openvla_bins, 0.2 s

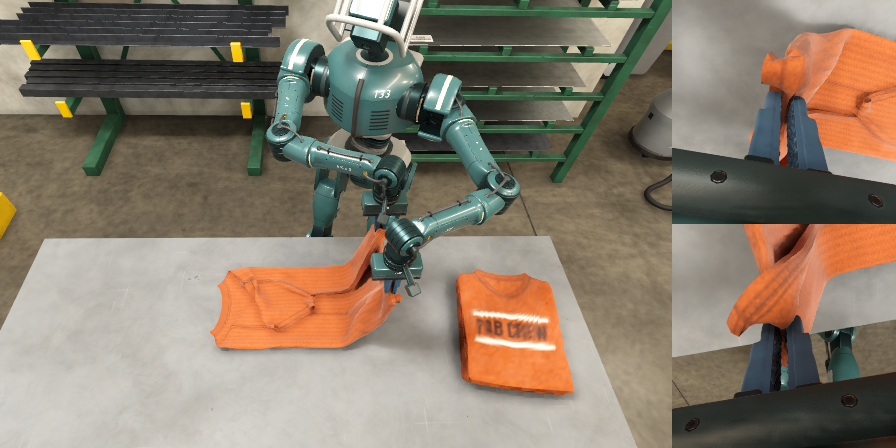R 119 8 1171, -3 63 78, -100 3 -7, 7. L 133 154 1055, -3 61 79, -100 3 -6, 8. Base. Camera 1974, 3 -62 -79

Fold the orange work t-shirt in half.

128 128 128 128 128 128 11 128 128 128 128 128 128 12 139 106 128
